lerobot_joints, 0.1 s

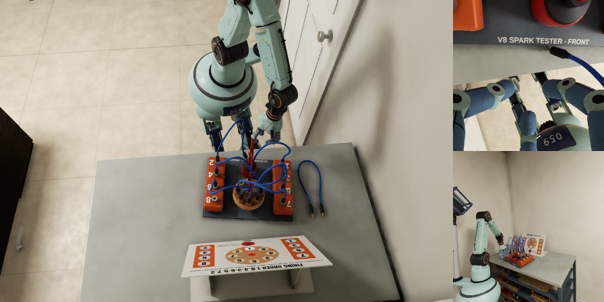R joints -1 7 128 -17 41 161, 332 -38 110, -4 -18 -98, -83 -54 14, 34, tips 0 -25 147, 22 13 147, -22 12 147. Torso joints 272. Base. Camera 875 -464 1213, -44 22 -87, 45 89 0
{"j1.pos": -1.3, "j2.pos": 6.6, "j3.pos": 128.4, "j4.pos": -16.5, "j5.pos": 40.9, "j6.pos": 161.0, "grip.pos": 24, "thumb_x.pos": 0.0, "thumb_y.pos": -25.0, "thumb_z.pos": 146.7, "index_x.pos": 21.6, "index_y.pos": 12.6, "index_z.pos": 146.8, "middle_x.pos": -21.7, "middle_y.pos": 12.4, "middle_z.pos": 146.9, "t1.pos": 272.2, "forward.pos": 0.0, "left.pos": 0.0, "turn_left.pos": 0.0}

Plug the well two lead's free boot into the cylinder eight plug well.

{"j1.pos": 1.8, "j2.pos": 10.6, "j3.pos": 125.5, "j4.pos": -17.8, "j5.pos": 41.5, "j6.pos": 147.0, "grip.pos": 24, "thumb_x.pos": 0.0, "thumb_y.pos": -25.0, "thumb_z.pos": 146.7, "index_x.pos": 21.2, "index_y.pos": 13.0, "index_z.pos": 146.7, "middle_x.pos": -21.7, "middle_y.pos": 12.5, "middle_z.pos": 146.8, "t1.pos": 272.2, "forward.pos": 0.0, "left.pos": -0.2, "turn_left.pos": 0.0}
